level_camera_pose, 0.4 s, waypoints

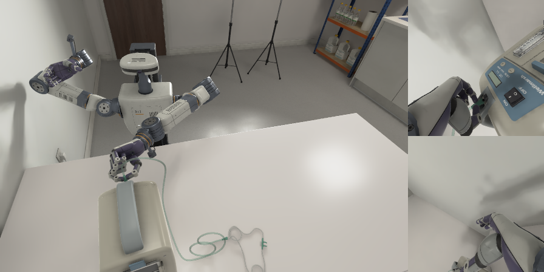R -534 444 810, 57 -15 -81, -81 0 -58, 96, tips 15 -12 123, 21 106 124, 4 106 125, -13 107 122, -28 104 102. L -220 565 397, 24 0 -97, 97 0 24, 0, tips 16 -35 106, 19 -53 109, 6 -45 64, -10 -43 56, -22 -42 51. Camera 1628, 2 69 73, 100 -3 0
R366611453557485419419500442096t500500500i500500500m500500500r500500500l500500500 L445641349524500403597500524000t500500500i500500500m500500500r500500500l500500500

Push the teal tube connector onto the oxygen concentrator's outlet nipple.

R366611452558485420419500442096 L445645349517500401599500517000t504480487i504519486l501500500
